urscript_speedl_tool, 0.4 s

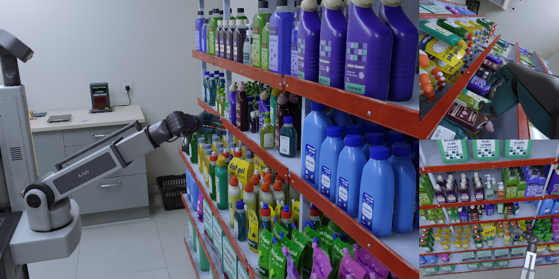R 27 402 1548, 92 28 27, -29 0 96, 41, tips 15 19 122, 21 75 123, 4 75 123, -12 76 119, -28 78 107. Base. Camera 832, -1 27 96, 100 4 0

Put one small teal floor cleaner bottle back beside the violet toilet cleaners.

speedl(in_tool([0.073, -0.129, 0.034, 0.07, 0.03, 0.03]), a=5)
rq_move(146)
set_thumb([0.000, 0.000, 0.000])
set_index([0.000, 0.000, 0.000])
set_middle([0.000, 0.000, 0.000])
set_ring([0.000, 0.000, 0.000])
set_little([0.001, -0.005, 0.001])
set_base([0.000, 0.000, 0.000])
